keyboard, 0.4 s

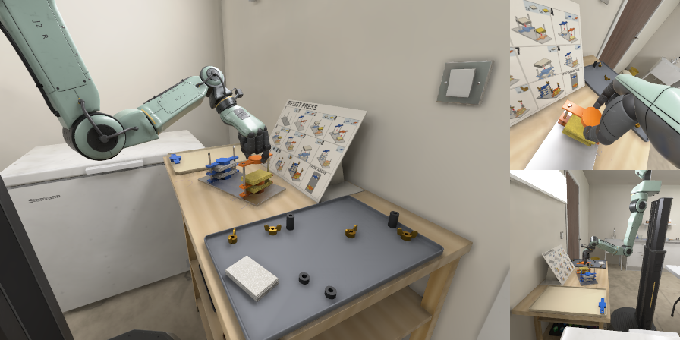R -2 243 726, 12 98 13, 74 0 -68, 27, tips 19 24 149, 19 86 150, 8 54 76, -13 51 68. Base. Camera 373, -1 37 93, 100 2 0

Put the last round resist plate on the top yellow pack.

> f31 x15
